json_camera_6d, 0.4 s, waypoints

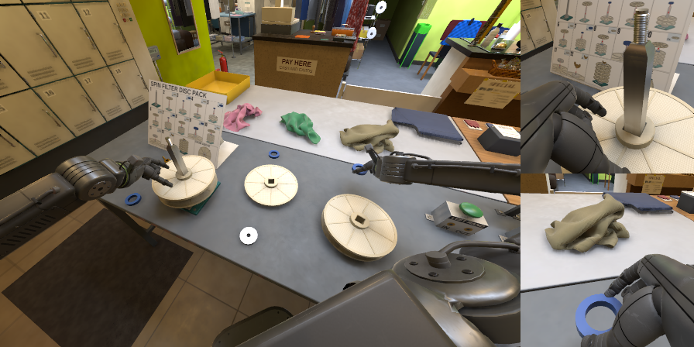R 370 -20 637, -30 21 93, 85 -38 36, 29, tips 12 10 105, 12 66 105, 5 38 53, -8 35 47, -18 35 43. L -290 5 542, 52 38 77, 44 65 -62, 50, tips 13 3 105, 13 -82 105, 5 -37 58, -8 -34 51, -18 -33 47. Base. Head -21 46. Camera 540, 0 -69 -72
{"right": {"position": [0.370, -0.020, 0.637], "rotation": [-0.432, -0.899, 0.069, 0.851, -0.381, 0.361], "gripper": 0.029, "thumb": [0.012, 0.010, 0.105], "index": [0.012, 0.066, 0.105], "middle": [0.005, 0.038, 0.053], "ring": [-0.008, 0.035, 0.047], "little": [-0.018, 0.035, 0.043]}, "left": {"position": [-0.290, 0.005, 0.542], "rotation": [0.733, -0.659, -0.167, 0.443, 0.650, -0.618], "gripper": 0.050, "thumb": [0.013, 0.003, 0.105], "index": [0.013, -0.082, 0.105], "middle": [0.005, -0.037, 0.058], "ring": [-0.008, -0.034, 0.051], "little": [-0.018, -0.033, 0.047]}, "base": [0.000, 0.000, 0.000], "head": [-0.365, 0.807]}

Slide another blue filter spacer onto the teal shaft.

{"right": {"position": [0.207, -0.052, 0.589], "rotation": [-0.674, -0.733, -0.096, 0.566, -0.596, 0.570], "gripper": 0.014, "thumb": [0.013, 0.028, 0.102], "index": [0.014, 0.049, 0.102], "middle": [0.005, 0.037, 0.054], "ring": [-0.008, 0.035, 0.048], "little": [-0.018, 0.035, 0.043]}, "left": {"position": [-0.204, 0.100, 0.454], "rotation": [0.734, -0.658, -0.167, 0.440, 0.648, -0.623], "gripper": 0.050, "thumb": [0.013, 0.002, 0.105], "index": [0.013, -0.081, 0.105], "middle": [0.005, -0.037, 0.062], "ring": [-0.008, -0.034, 0.055], "little": [-0.018, -0.033, 0.050]}, "base": [0.000, 0.000, 0.000], "head": [-0.365, 0.807]}
